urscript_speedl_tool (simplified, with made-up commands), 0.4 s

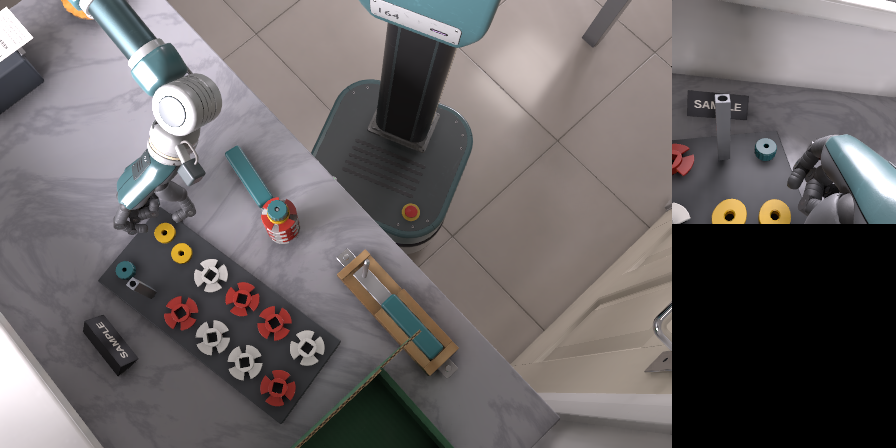R -273 946 244, 12 91 -40, -95 -1 -32, 23, tips 17 20 106, 17 74 108, 6 43 75, -10 40 66, -21 39 60. Camera 981, -1 97 25, 100 1 0

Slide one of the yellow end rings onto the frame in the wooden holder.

speedl(in_tool([0.000, 0.000, 0.015, 0.00, 0.00, 0.01]), a=5)
rq_move(192)
set_thumb([0.000, 0.000, 0.000])
set_index([0.000, 0.000, 0.000])
set_middle([0.000, 0.000, 0.000])
set_ring([0.000, 0.000, 0.000])
set_little([0.000, 0.000, 0.000])
